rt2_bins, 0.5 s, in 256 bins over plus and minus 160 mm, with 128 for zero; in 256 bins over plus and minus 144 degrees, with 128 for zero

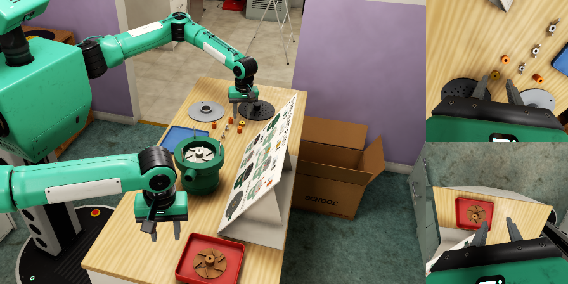R 687 -215 179, 1 0 -100, -86 -50 -1, 42. L 589 492 53, 0 0 -100, -87 -49 0, 42. Base. Camera 1014 -631 873, -34 70 -63, 90 45 1

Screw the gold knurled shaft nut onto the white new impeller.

0 128 128 128 128 128 128 157 129 130 123 128 128 128 157 128 128 128
